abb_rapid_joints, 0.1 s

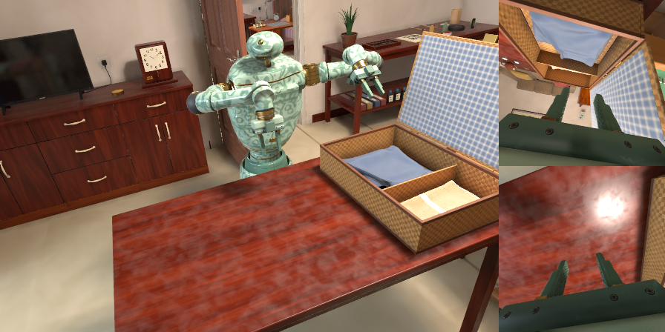R joints 124 37 -92 84 129 -110 88, 636 -214 978, 22 0 -97, 8 100 2, 50. L joints 117 67 -71 126 96 -99 88, 578 290 1065, 79 -1 -61, 1 100 0, 44. Torso joints 172. Base. Camera 1696 -647 1596, -82 26 -51, 36 93 -10
T_ROB_R: MoveAbsJ [124.2,37.1,-92.1,84.4,129.4,-110.5,87.9], vmax, fine, tool0;
T_ROB_R: g_MoveTo 49.7;
T_ROB_L: MoveAbsJ [117.2,66.9,-71.2,125.7,95.7,-98.9,87.9], vmax, fine, tool0;
T_ROB_L: g_MoveTo 44.1;
Set_torso [172.1];
Set_base [0.0,0.0,0.0];

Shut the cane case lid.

T_ROB_R: MoveAbsJ [124.6,40.0,-92.2,86.4,130.2,-111.4,87.1], vmax, fine, tool0;
T_ROB_L: MoveAbsJ [116.9,74.6,-68.0,130.0,94.4,-94.4,84.8], vmax, fine, tool0;
Set_base [-0.2,0.0,0.0];
